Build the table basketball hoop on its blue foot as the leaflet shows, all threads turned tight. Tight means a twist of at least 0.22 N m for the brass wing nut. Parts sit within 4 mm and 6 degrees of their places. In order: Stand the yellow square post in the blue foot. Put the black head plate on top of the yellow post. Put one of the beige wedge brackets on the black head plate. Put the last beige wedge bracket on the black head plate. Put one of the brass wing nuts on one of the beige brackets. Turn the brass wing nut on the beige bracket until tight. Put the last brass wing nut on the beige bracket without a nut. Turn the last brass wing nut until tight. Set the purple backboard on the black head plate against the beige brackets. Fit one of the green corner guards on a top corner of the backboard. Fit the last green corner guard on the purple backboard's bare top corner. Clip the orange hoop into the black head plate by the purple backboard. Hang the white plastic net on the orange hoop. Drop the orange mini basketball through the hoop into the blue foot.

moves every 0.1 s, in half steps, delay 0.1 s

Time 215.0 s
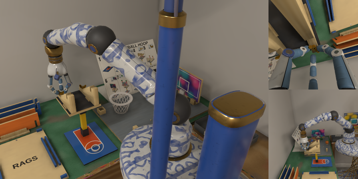C532 R415657500500600500412500547023t500481646i518510647m483509647e473576446

R508500497500608500500i497500499
R508498497502606501500e488504474
R509500495502606501500
R505500494502606501500i497500499
R505500494500606500500
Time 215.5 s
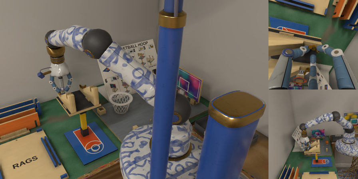C532 R417657499499600500491500600023t500481646i518510647m483509647e470577440

R504500493500606500500t500500501i496499499
R502498492501604498500e486514475
R501498494501584498500i496500498e486514478
R501498494500556500500
R501492498502520501500
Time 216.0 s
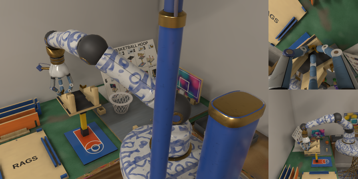C532 R417657497500600500566500575022t500481647i516510646m483509647e467579435

R502484501500488500500t500500499
R500480504500458500500
R501480507500434500500
R499488506498408499500i501499501
R498496508498390499500i502500501e511494523
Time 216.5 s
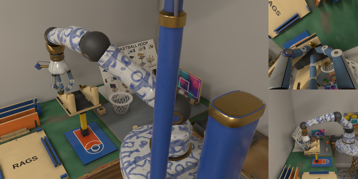C532 R417653498500600500526500597021t500481646i514510645m483509647e470576438

R496500509498382499500i502500501e509496522
R492500507500382500500e510494525
R493500505499382502500e510494525
R493500505497382501500
R492498503498380499500
